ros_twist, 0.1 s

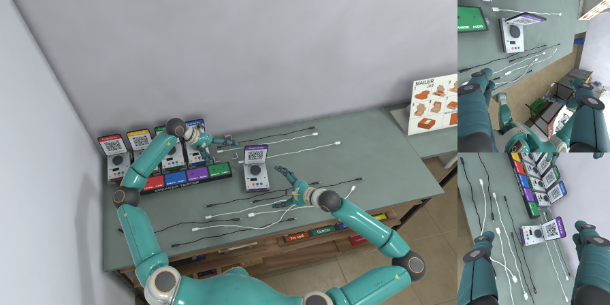R 502 -88 303, 44 70 -55, 77 2 64, 126, tips 0 -75 146, 12 74 147, -12 74 147. L 595 145 355, 18 -66 -72, 13 -71 69, 126, tips 0 75 145, 12 -74 147, -12 -74 147. Base. Camera -152 -18 1388, 58 11 -80, 17 -99 -1

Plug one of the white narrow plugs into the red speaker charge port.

right_twist: {linear: {x: 0.000, y: 0.000, z: 0.000}, angular: {x: 0.00, y: 0.00, z: 0.00}}
right_gripper: {position: 0.126}
right_thumb: {thumb_x: 0.000, thumb_y: 0.000, thumb_z: 0.000}
right_index: {index_x: 0.000, index_y: 0.000, index_z: 0.000}
right_middle: {middle_x: 0.000, middle_y: 0.000, middle_z: 0.000}
left_twist: {linear: {x: 0.000, y: 0.000, z: 0.000}, angular: {x: 0.00, y: 0.00, z: 0.00}}
left_gripper: {position: 0.126}
left_thumb: {thumb_x: 0.000, thumb_y: 0.000, thumb_z: 0.000}
left_index: {index_x: 0.000, index_y: 0.000, index_z: 0.000}
left_middle: {middle_x: 0.000, middle_y: 0.000, middle_z: 0.000}
cmd_vel: {linear: {x: -0.015, y: 0.112}, angular: {z: 0.00}}
